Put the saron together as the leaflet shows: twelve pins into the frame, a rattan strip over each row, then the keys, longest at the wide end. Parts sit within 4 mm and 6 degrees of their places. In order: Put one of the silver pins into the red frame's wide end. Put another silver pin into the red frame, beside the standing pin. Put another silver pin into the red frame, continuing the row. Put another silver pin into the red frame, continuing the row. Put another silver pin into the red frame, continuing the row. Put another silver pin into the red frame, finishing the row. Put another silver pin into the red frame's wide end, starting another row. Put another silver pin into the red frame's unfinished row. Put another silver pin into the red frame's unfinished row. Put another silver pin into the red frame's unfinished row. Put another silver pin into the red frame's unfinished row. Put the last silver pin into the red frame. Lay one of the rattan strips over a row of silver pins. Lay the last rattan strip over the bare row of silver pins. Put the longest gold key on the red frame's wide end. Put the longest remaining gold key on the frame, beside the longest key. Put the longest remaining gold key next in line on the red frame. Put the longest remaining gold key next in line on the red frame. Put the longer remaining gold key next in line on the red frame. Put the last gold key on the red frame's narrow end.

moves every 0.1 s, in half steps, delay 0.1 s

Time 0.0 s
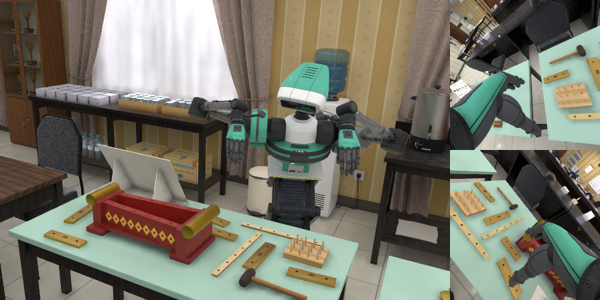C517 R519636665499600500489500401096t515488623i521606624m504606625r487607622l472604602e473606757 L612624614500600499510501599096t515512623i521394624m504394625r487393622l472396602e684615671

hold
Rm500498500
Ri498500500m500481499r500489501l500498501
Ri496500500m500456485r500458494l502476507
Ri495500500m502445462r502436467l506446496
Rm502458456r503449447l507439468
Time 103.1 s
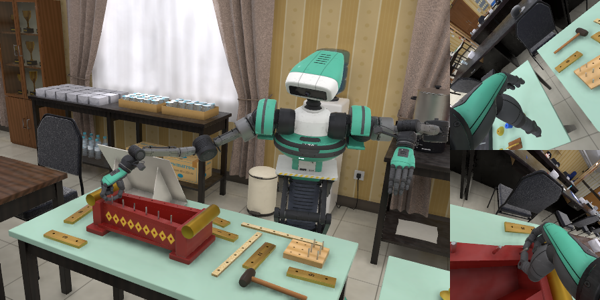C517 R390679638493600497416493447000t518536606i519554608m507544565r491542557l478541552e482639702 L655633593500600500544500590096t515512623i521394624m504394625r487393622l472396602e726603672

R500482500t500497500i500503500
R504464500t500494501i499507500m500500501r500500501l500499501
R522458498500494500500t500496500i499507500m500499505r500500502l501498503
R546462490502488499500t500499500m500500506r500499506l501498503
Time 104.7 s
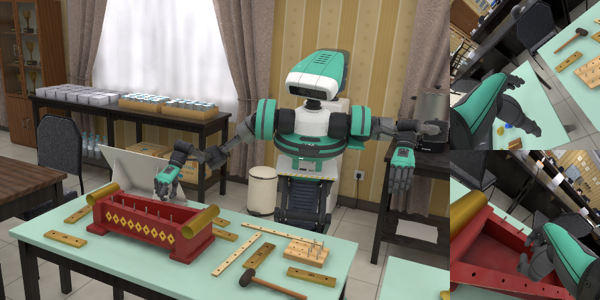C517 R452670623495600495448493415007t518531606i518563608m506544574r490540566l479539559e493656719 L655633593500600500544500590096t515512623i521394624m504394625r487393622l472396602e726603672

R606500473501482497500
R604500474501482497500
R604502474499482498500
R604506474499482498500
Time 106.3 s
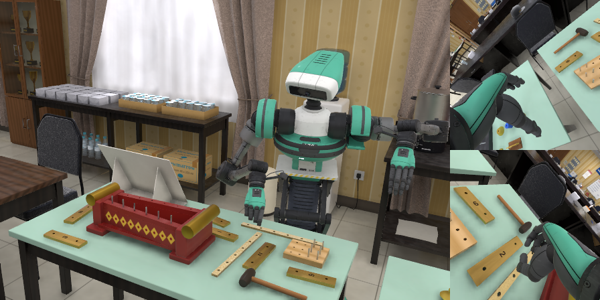C517 R540683601499600495492495400007t518531606i518563608m506544574r490540566l479539559e510669700 L655633593500600500544500590096t515512623i521394624m504394625r487393622l472396602e726603672

R600520475500486500500
R600522475502486499500
R601522477501486497500
R601522477499486498500
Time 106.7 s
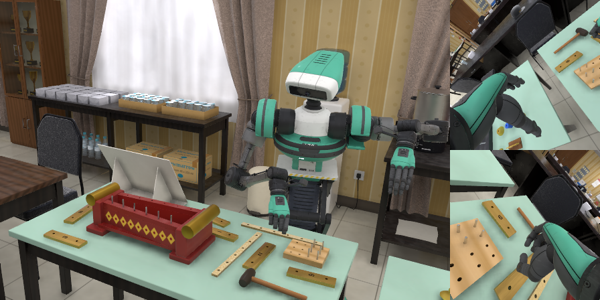C517 R561688596500600496502496400007t518531606i518563608m506544574r490540566l479539559e521671691 L655633593500600500544500590096t515512623i521394624m504394625r487393622l472396602e726603672

R594520476498486501500
R583520481500488500500e530494465
R554526488499492498500e503490475
R525530494499496498500e493494493
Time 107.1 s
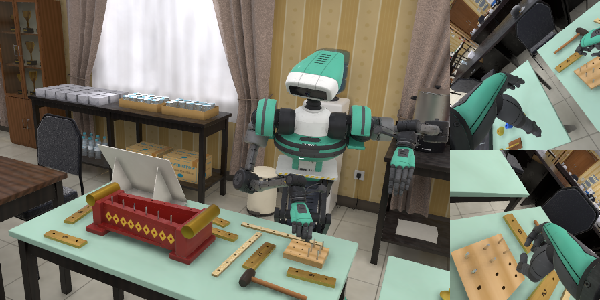C517 R580692591500600496511496401007t518531606i518563608m506544574r490540566l479539559e530671684 L655633593500600500544500590096t515512623i521394624m504394625r487393622l472396602e726603672

R506520498
hold
hold
hold
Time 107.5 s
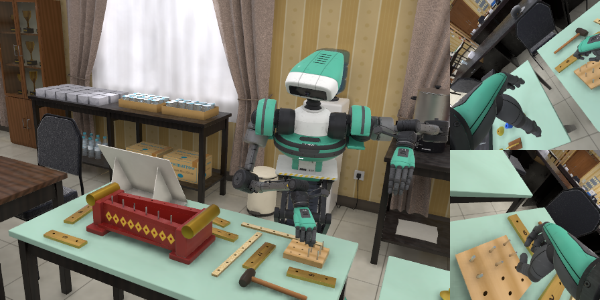C517 R582696590500600496512496401007t518531606i518563608m506544574r490540566l479539559e530671682 L655633593500600500544500590096t515512623i521394624m504394625r487393622l472396602e726603672

R503514501
R507528500
R508534502499500498500
R506532501
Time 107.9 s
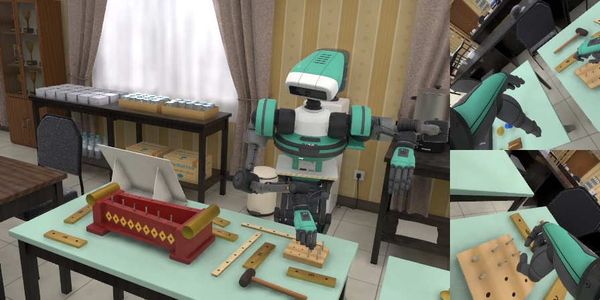C517 R583700590501600496512496401007t518531606i518563608m506544574r490540566l479539559e530671683 L655633593500600500544500590096t515512623i521394624m504394625r487393622l472396602e726603672

R501532502
R500528500
R500516500
hold
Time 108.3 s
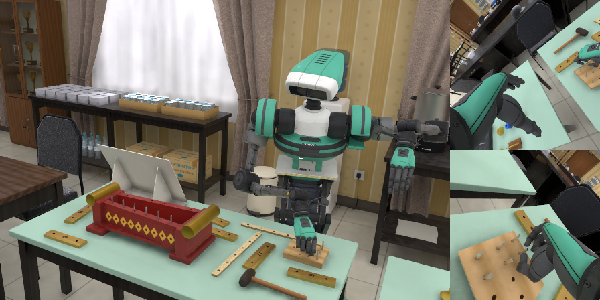C517 R583706591501600496512495401007t518531606i518563608m506544574r490540566l479539559e531672685 L655633593500600500544500590096t515512623i521394624m504394625r487393622l472396602e726603672

hold
Rt500503500i500497500
R498500501t500505500i500495500
Ri500495500
Ri501495500
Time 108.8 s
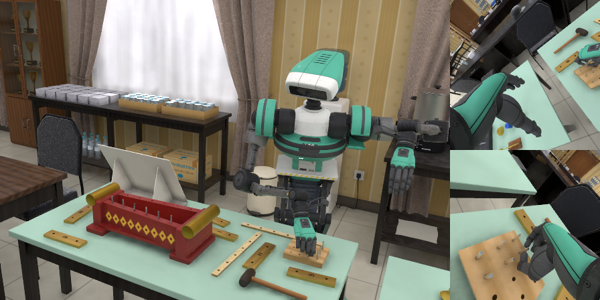C517 R583707591501600495512495401002t518535606i518560608m506544574r490540566l479539559e531672685 L655633593500600500544500590096t515512623i521394624m504394625r487393622l472396602e726603672

Ri501495500
Rt500501500i501495500
Rt500502500i500495500
Rt500499499i500499499
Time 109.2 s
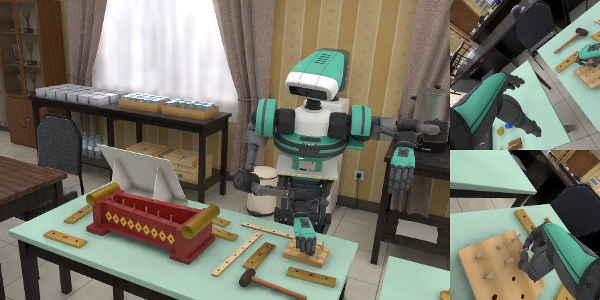C517 R583706591501600495512495401000t518536606i519555608m506544574r490540566l479539559e531672686 L655633593500600500544500590096t515512623i521394624m504394625r487393622l472396602e726603672

Rt500502498i500497497m500500497r500500498l500500498
Rr500500497l501500497
Rt500504498i500497498m500500497
Rm500500497r500500497l501501497
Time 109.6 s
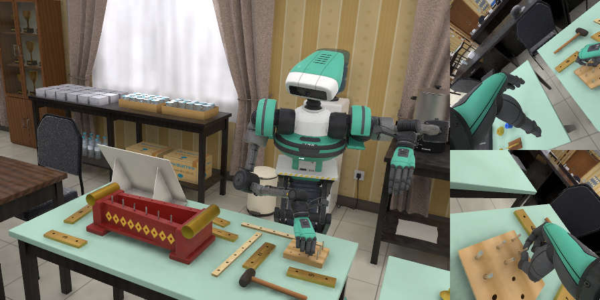C517 R583706591501600495512495401000t518536605i519553607m506544572r491540564l479539557e531672685 L655633593500600500544500590096t515512623i521394624m504394625r487393622l472396602e726603672

Rm500500497r500500497
Rt501503499m500500497l500500498
Rm500500497r499500497l500500498
R500496500
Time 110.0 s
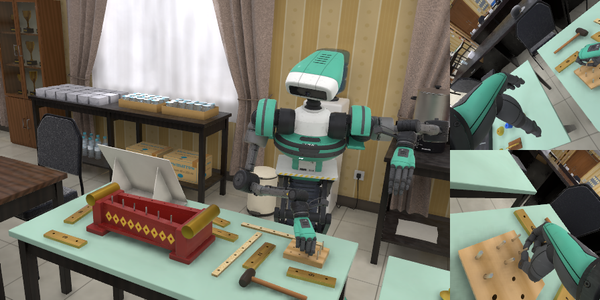C517 R583706591501600495512495401000t518537605i519554607m506544568r491540561l479540555e531672686 L655633593500600500544500590096t515512623i521394624m504394625r487393622l472396602e726603672

R500482500t500503499m500500497r500501498l500501498
R500464500
R498448501
R493438504m500501499r499501499l500501500
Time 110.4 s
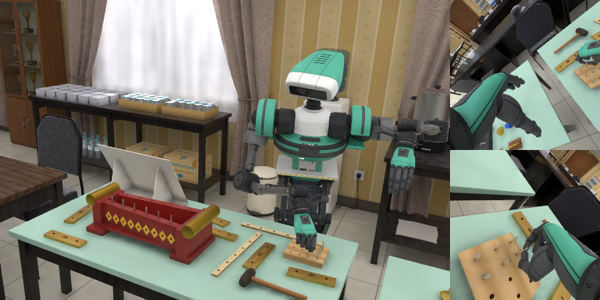C517 R583701591501600495512495401000t518537605i519554607m506544565r490541558l479541552e530672685 L655633593500600500544500590096t515512623i521394624m504394625r487393622l472396602e726603672

R479438508
R461442513
R438446518
R419450525
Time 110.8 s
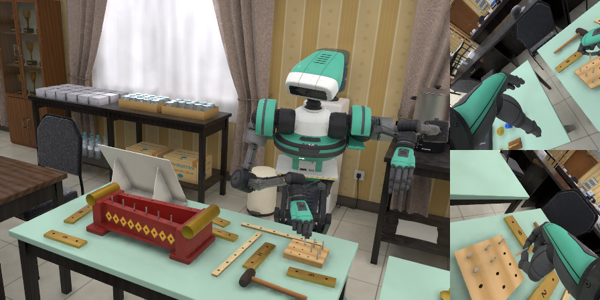C517 R577688593501600495512495401000t518537605i519554607m506545564r490542558l478541552e528670683 L655633593500600500544500590096t515512623i521394624m504394625r487393622l472396602e726603672

R409452529e435486524
R408452530
R409454529
R409452529501500502500
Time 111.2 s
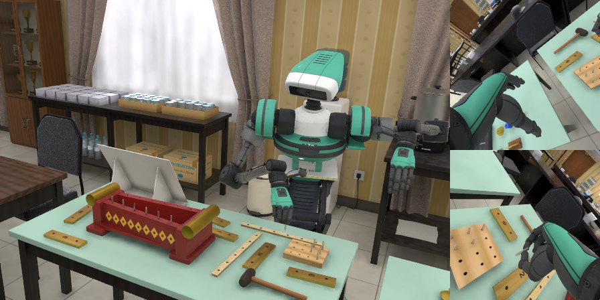C517 R559678599501600495512495401000t518537605i519554607m506545564r490542558l478541552e515668689 L655633593500600500544500590096t515512623i521394624m504394625r487393622l472396602e726603672

R408452530
R408454530
R408458530
R405462529
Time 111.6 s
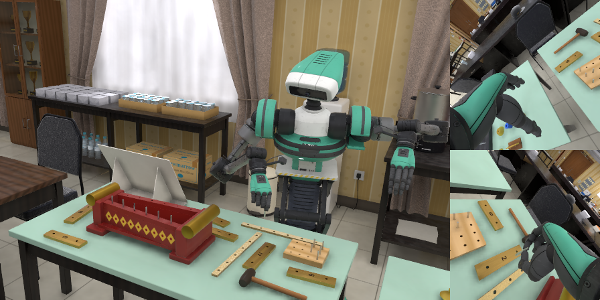C517 R539668605501600495512494401000t517537605i519554607m506545564r490542558l478541552e504663696 L655633593500600500544500590096t515512623i521394624m504394625r487393622l472396602e726603672

R402470531503500501500
R400476532
R399484531
R399490531
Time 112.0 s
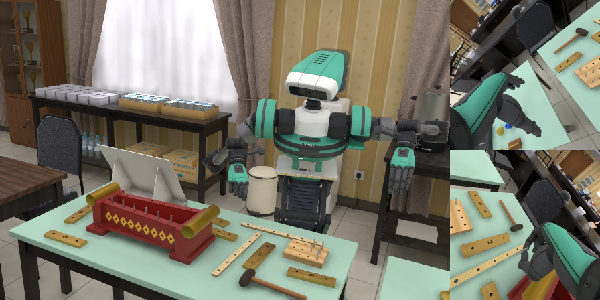C517 R518661612501600495512495401000t517537605i519554607m506545564r490542558l478541552e495658706 L655633593500600500544500590096t515512623i521394624m504394625r487393622l472396602e726603672

R399496531e489490547
R397500532e495494541
R397502532501500502500e496494535
R397500532
